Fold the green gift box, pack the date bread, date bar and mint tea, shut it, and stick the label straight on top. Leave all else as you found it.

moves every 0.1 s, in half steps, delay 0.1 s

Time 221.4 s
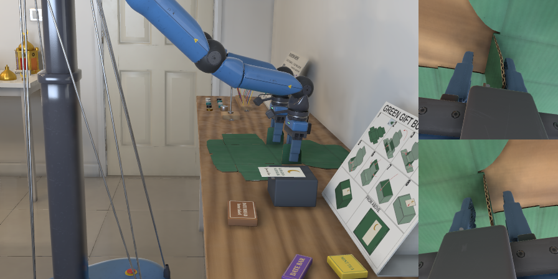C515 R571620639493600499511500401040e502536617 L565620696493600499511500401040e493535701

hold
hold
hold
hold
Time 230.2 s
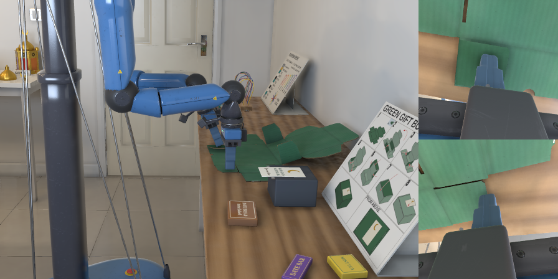C515 R520622612500600501510501401000e442564599 L514621678538592504510500400000e419563710

L500508500
hold
hold
hold
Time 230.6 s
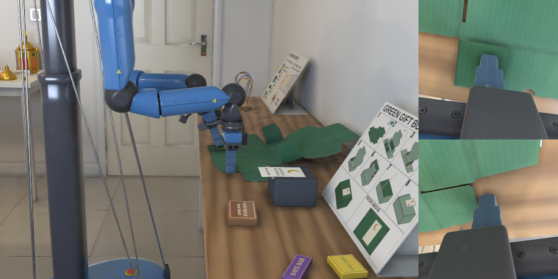C515 R520623610500600500510500401000e441564599 L514621678538592504510500400000e419563710

hold
hold
R503500500
hold
R503500500
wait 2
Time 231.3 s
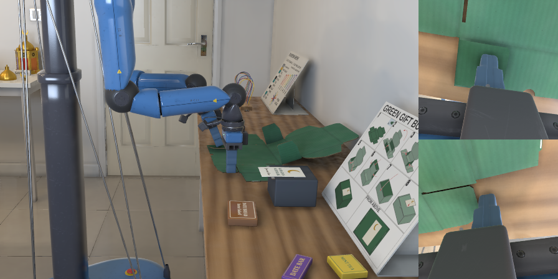C515 R521623610500600500510500401000e442564599 L514621678538592504510500400000e419563710

hold
R503504498
R506510498
R504510502
R501508504
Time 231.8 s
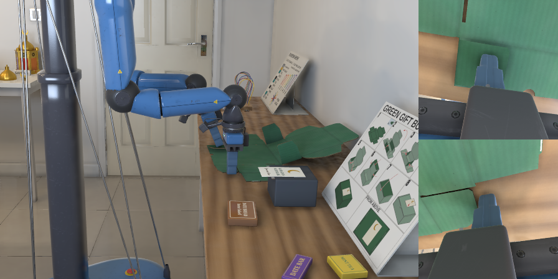C515 R521624610500600500510500401000e442564599 L514621678538592504510500400000e419563710

R500506507
R498502511
R500502513
R500502513
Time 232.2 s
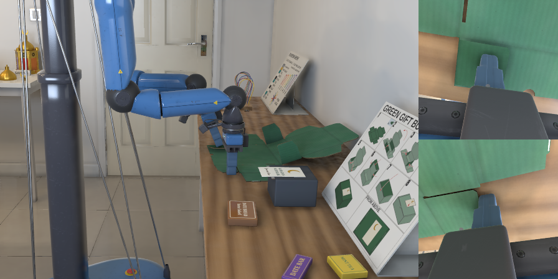C515 R521625611500600500510500401000e442564599 L514621678538592504510500400000e419563710

R500502513 L500508500
R499500516
R499496516
R501488514
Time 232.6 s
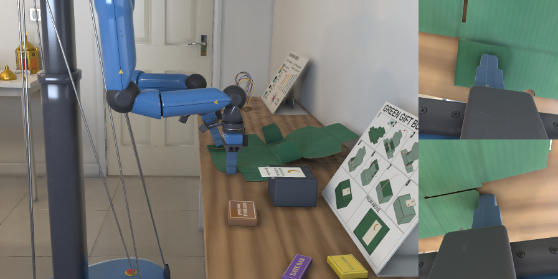C515 R521625612500600499510499400000e442564599 L514621678538592505510501400000e419563710

R501478514
R499474516
R499470518
R500468523
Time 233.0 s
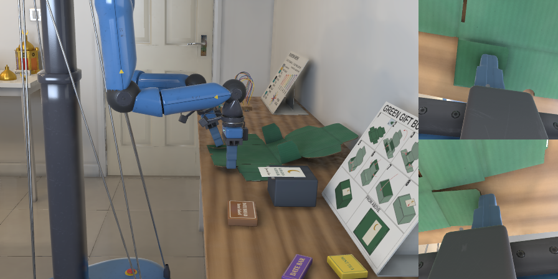C515 R521620614500600498510498401000e443564599 L514621678538592505510501401000e419563710

R497470530
R498472537
R495476546504498502500
R495482554504498499500
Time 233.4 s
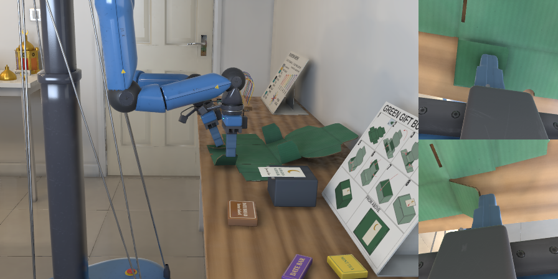C515 R520612619500600498510498401000e444564600 L514621678538592505510501401000e419563710

R496490561506500491500
R496492561504500479500
R494500559504500475500
R493510558504500475500
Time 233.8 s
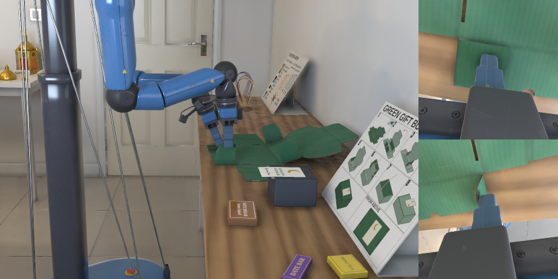C515 R519609632511599500511499401000e442564600 L514621678538592504510500400000e419563710

R496522551505500476500
R497532542505500476500
R497540530504500475500
R500542517505500476500
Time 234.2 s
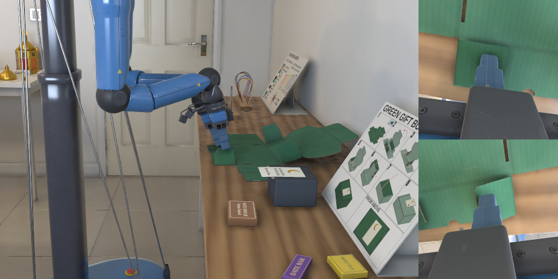C515 R518615643529596503510500401000e436564596 L514621678538592504510500400000e419563710

R499532506502498486500
R500520497
R500514497
R502506499502500499500 L502506499499500498500
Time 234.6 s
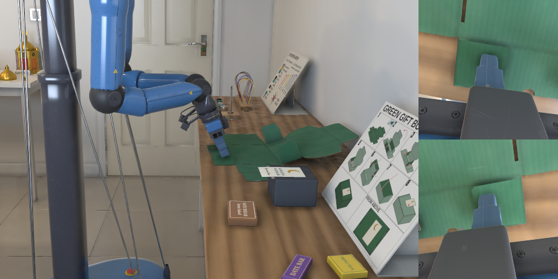C515 R518620644538592504511500401000e432563593 L514621678538592504510500400000e419563710

R502488496503500488500 L502490506500500487500
R503470488502500476500 L503468518502500476500
R503454470503500470500 L498450534504498472500
R502446453504500469500 L493444548504498469500
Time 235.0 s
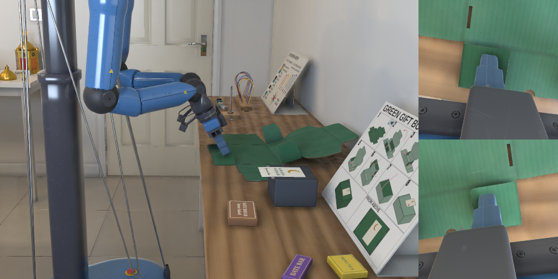C515 R518618642546588505511500401000e428563590 L514618680547588505510500400000e415563712

R505460436503500470500 L492458563504500469500
R509474428503502470510 L493472570504500469510
R508464447503502468500 L495466554502500469500
R505452476502500469540 L498454524503500470540
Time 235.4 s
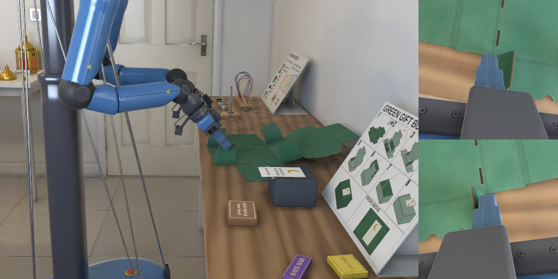C515 R520608628567573507510501401000e414559582 L512608694568573507511500401000e400559716

R500464513503500470500 L502464489504500469500
R496482538504500472500 L506482461504500472500
R497494532501500482500 L506494468502500483500
L504498489
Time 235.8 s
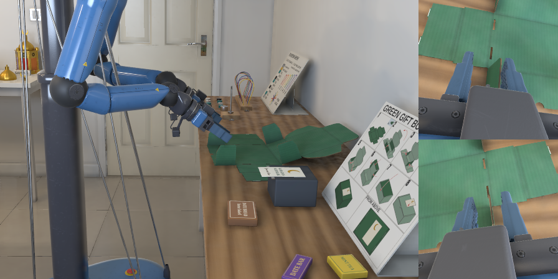C515 R519601632582557509511500401040e411556575 L513601690582557508510500401040e395556723

hold
hold
hold
hold
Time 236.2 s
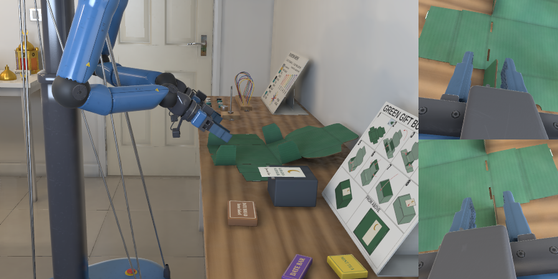C515 R519601632582556509510500401040e412556574 L513601690582556509511500401040e396556724

R500500500 L500500500
hold
hold
R507530500 L509530498
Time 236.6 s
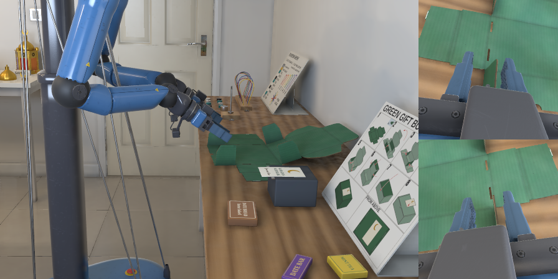C515 R519601632582556509510500401040e412556574 L513601690582556509511500401040e396556724

R517560500 L518560497
R523570500 L522570499499500498500
R521564502 L522564499
R513540500 L512540499
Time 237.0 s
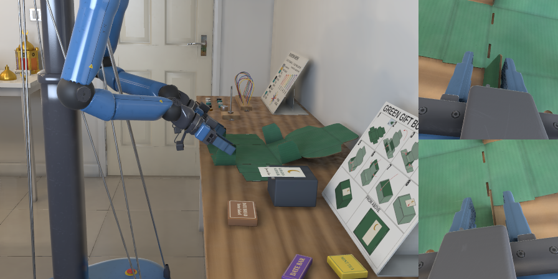C515 R522612632582556509510500401040e415558578 L516612690582556509511500401040e400558721

hold
R497500500500498500500
R497498500500498500460 L497498500500500500460
hold
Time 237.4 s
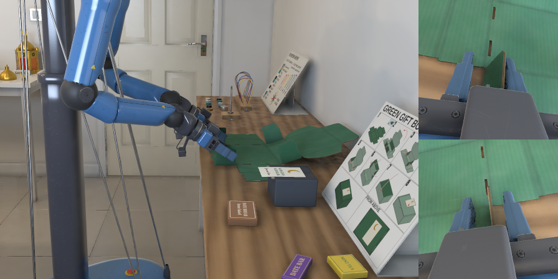C515 R524617632582556509511500401040e416559580 L518617690582556509511500401040e402559719

R500500500
hold
hold
hold
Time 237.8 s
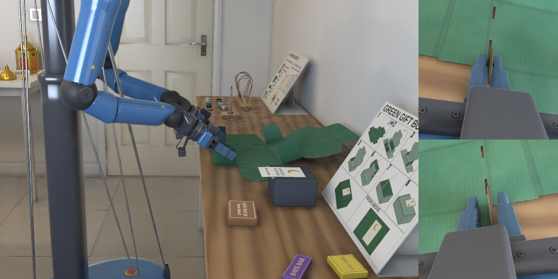C515 R524617632582556509511500401026e416559580 L518617690582556509511500401007e402559719

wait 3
R500500500500500500500
hold
hold
R506500498497500520500 L507500502500498520500
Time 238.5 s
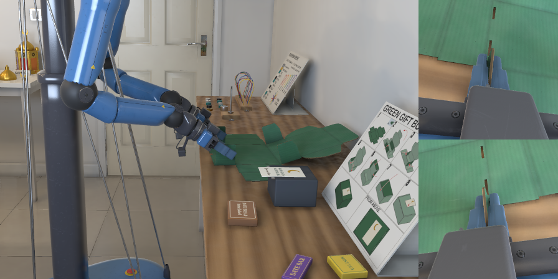C515 R524617632582556509511500401006e416559580 L518617690582556509511500401006e402559719

R512500499496502538500 L511500504499498538500
R513500500495500546500 L514500505496500545500
R514502499493500548500 L515502504496500548500
R513502500493500548500 L514502502494500549500
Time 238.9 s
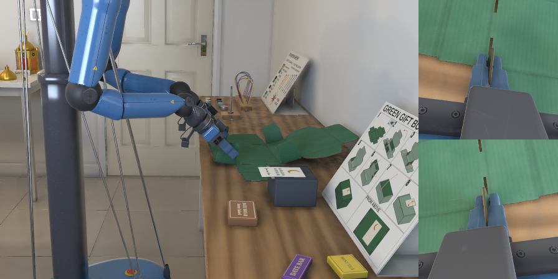C515 R526616632568573508511501401006e419560586 L520616690568573507511500401006e406561714

R513504500493500550500 L512502503496498551500
R514504502494498549500 L512504503496500551500
R513506500494500549500 L512504503496500548500
R513506500494500549500 L511506502496500548500
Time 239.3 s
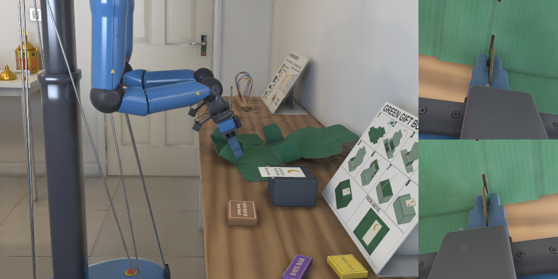C515 R529617633537593505511501401006e434564596 L523617690538593504511500401006e423564707

R513508500494498549500 L511506502496500548500
R511508502494498549500 L512508503496500548500
R510510500494500549500 L512508503496500548500
R510510500495500546500 L511508502496500548500
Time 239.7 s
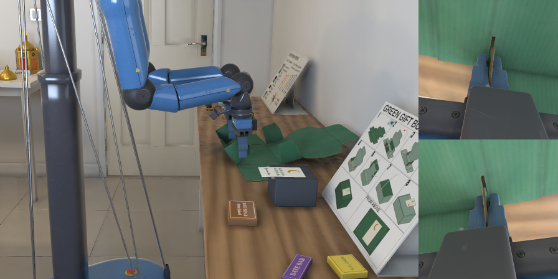C515 R531618633501600501511501401006e456562605 L525618690502600500510500401006e445562703

R510510500495500544529 L510508503496500545500
R506506501496498528500 L504504502497498530500
R502502499500498510500
hold
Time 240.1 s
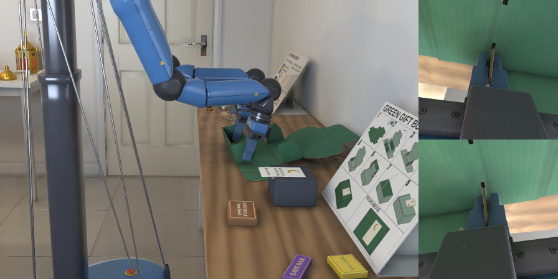C515 R533620633471596497511500401015e474556610 L527620691471596497511500401006e465556702

hold
hold
R500500500499500498500
R503490500500500487500
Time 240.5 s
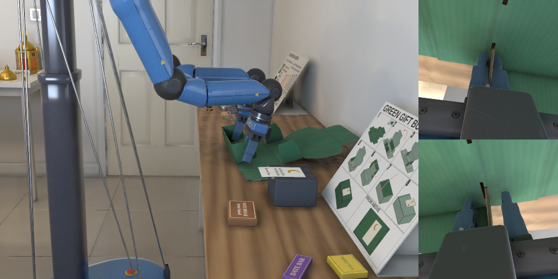C515 R533620633471596498511501401035e475556610 L527620691472596497511500401006e465556702

R501474502504500475500
R498460501504500469500 L500500500
R497450500503500468500
R497446500503500470500
